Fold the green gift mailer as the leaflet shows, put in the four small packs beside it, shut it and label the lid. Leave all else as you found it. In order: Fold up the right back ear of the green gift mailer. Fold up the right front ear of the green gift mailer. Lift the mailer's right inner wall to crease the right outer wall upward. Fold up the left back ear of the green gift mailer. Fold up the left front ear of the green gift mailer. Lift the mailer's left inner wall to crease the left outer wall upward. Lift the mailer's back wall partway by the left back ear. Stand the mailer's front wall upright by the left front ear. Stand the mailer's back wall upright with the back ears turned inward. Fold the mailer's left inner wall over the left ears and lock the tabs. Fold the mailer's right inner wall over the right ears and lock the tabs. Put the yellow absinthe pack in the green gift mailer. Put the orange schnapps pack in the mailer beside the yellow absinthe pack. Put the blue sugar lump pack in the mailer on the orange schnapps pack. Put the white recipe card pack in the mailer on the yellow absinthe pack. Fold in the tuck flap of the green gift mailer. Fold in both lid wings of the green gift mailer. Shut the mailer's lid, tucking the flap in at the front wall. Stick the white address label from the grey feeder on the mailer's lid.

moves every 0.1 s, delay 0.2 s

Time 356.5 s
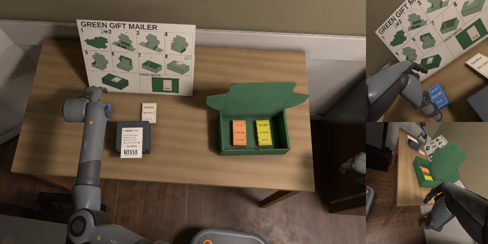C569 R633767305500600499426501567023t517519624i526574625m506544574r487540567e666740206 L417780375500600500499500400070t517512622i529395623m506456575r487460566e432729262

hold
L500500500
hold
hold
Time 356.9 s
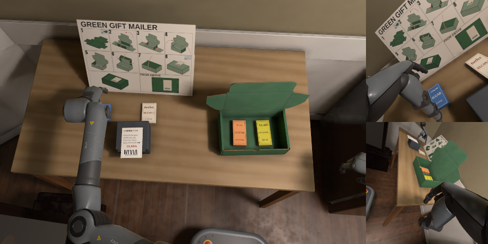C569 R633767305500600499426501567023t517519624i526574625m506544574r487540567e666740206 L417780375500600500499500400070t517512622i529395623m506456575r487460566e432729262

L499514501t499498501i499508502e502502502
L498528501t500496501i499510501
L498533501i499509501
L498529501t500496501i500506500
L499525500t500493500i500506500
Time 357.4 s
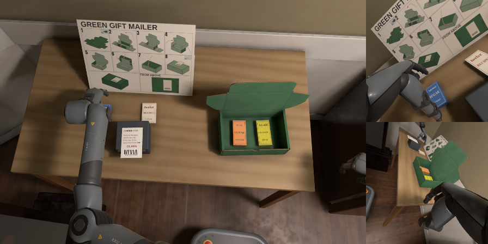C569 R633767305500600499426500567023t517519624i526574625m506544574r487540567e666740206 L417786375500600500499500400065t517510623i528401625m506456575r487460566e433731263

L500520500i500506500
L500512500t500495500i500506500
L500504500t500494500i500506500
Lt499493500i499506500
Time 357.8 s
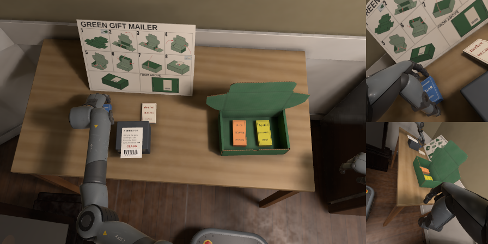C569 R633767305500600499426501567023t517519624i526574625m506544574r487540567e666740206 L416797375500600500499500400054t517503623i528410625m506456575r487460566e436735265

Li500506500
Lt500498500i500503500
Lt501493501i499508500m500500499r500500499
Lt502488501i499512500m500500497r500500497
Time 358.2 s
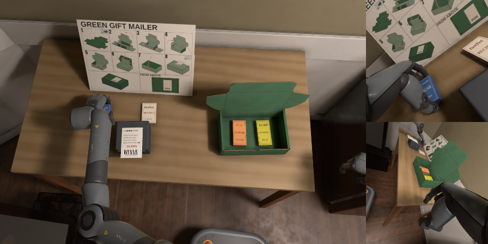C569 R633767305500600499426501567023t517519624i526574625m506544574r487540567e666740206 L416798375500600500499500400046t516498623i527415625m506456575r487460566e437735265

Lt502485501i499514499
Lm500500497r500500497
Li499514499m500500497r500500497
Lm500500497
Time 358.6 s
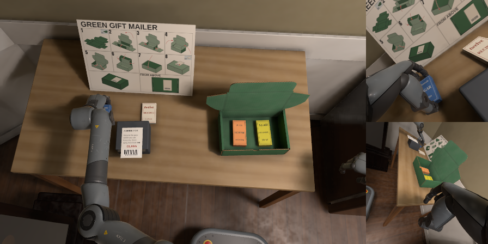C569 R633767305500600499426501567023t517519624i526574625m506544574r487540567e666740206 L416798375500600500499500400045t517497624i527416625m506456572r487460564e437735265

Lm500500497r500500497
hold
Lm500500497r500499497
L500499499
hold
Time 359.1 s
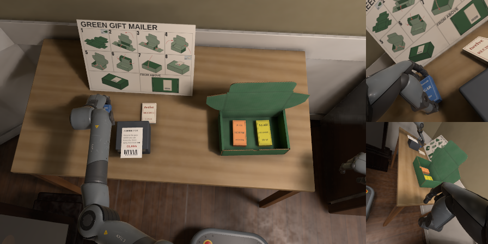C569 R633767305500600499426501567023t517519624i526574625m506544574r487540567e666740206 L416798375500600500499500400045t516497624i527416625m506456568r487460560e437735265

Lm500500497r500499498
hold
hold
hold
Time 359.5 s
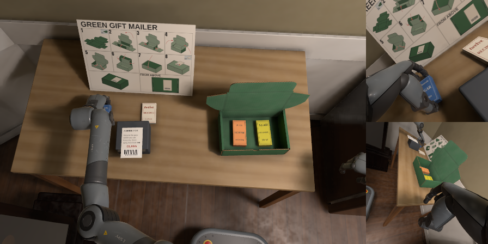C569 R633767305500600499426501567023t517519624i526574625m506544574r487540567e666740206 L416798375500600500499500400045t516497624i527416625m506456565r487458558e436735265

hold
hold
L500473500
L500445500
L499432500
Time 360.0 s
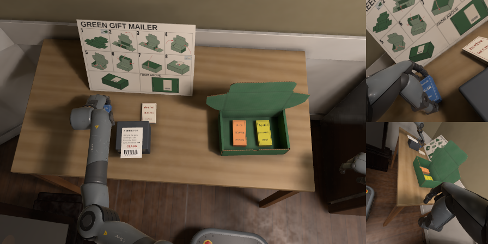C569 R633767305500600499426501567023t517519624i526574625m506544574r487540567e666740206 L416797375500600500499500400045t516497624i527416625m506456563r486458556e436735265

L498434499
L487439497
L473448495
L456467492
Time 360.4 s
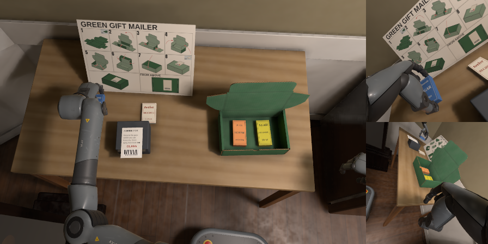C569 R633767305500600499426500567023t517519624i526574625m506544574r487540567e666740206 L415770375500600501499501400045t516497624i527416625m506456563r486458556e431726262

L443485489
L436496487
L443499487
L480500487500499501500
